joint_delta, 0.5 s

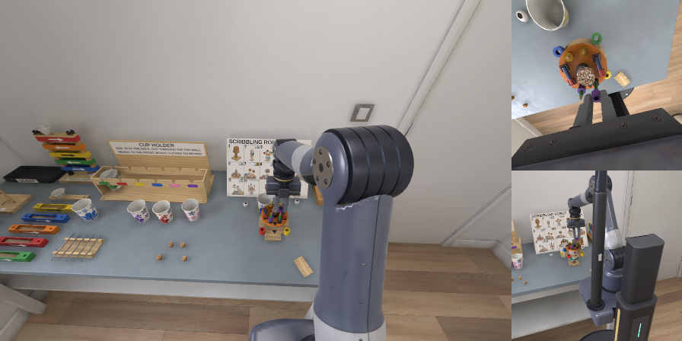R joints -11 33 82 2 75 9, 474 87 976, -20 -1 -98, 1 -100 0, 17. Torso joints 493. Base. Camera 26 158 1528, 76 3 -65, 5 -100 0

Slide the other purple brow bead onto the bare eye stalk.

R498497518501485501483 B500500500
